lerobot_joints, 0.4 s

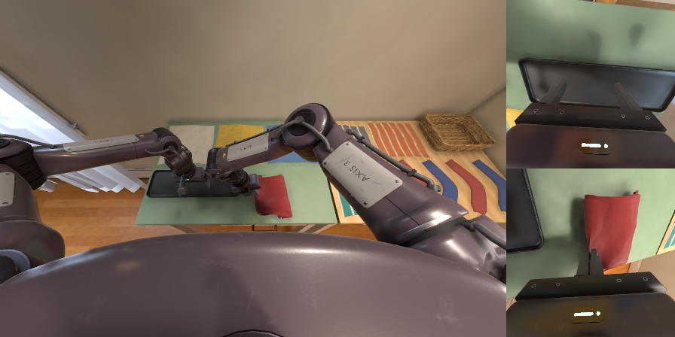R joints 80 -19 -132 65 -74 6 -9, 395 -7 853, -1 -40 -92, 11 -91 40, 3. L joints 73 51 -107 98 -61 -14 135, 422 248 872, 0 0 -100, 0 100 0, 91. Torso joints 855. Base. Head 0 60. Camera 123 3 1548, 49 0 -87, 0 -100 0
{"right_j1.pos": 79.8, "right_j2.pos": -18.7, "right_j3.pos": -132.5, "right_j4.pos": 64.9, "right_j5.pos": -73.9, "right_j6.pos": 6.0, "right_j7.pos": -9.0, "right_grip.pos": 3, "left_j1.pos": 73.4, "left_j2.pos": 51.2, "left_j3.pos": -106.8, "left_j4.pos": 98.3, "left_j5.pos": -61.5, "left_j6.pos": -14.5, "left_j7.pos": 135.1, "left_grip.pos": 82, "t1.pos": 854.7, "forward.pos": 0.0, "left.pos": 0.0, "turn_left.pos": 0.0, "pan.pos": 0.0, "tilt.pos": 60.2}

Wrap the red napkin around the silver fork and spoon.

{"right_j1.pos": 73.1, "right_j2.pos": -16.2, "right_j3.pos": -130.1, "right_j4.pos": 60.3, "right_j5.pos": -71.4, "right_j6.pos": -1.0, "right_j7.pos": -13.5, "right_grip.pos": 3, "left_j1.pos": 73.3, "left_j2.pos": 51.2, "left_j3.pos": -106.8, "left_j4.pos": 98.1, "left_j5.pos": -61.3, "left_j6.pos": -14.5, "left_j7.pos": 135.0, "left_grip.pos": 82, "t1.pos": 856.0, "forward.pos": 0.0, "left.pos": 0.0, "turn_left.pos": 0.0, "pan.pos": 0.0, "tilt.pos": 60.1}
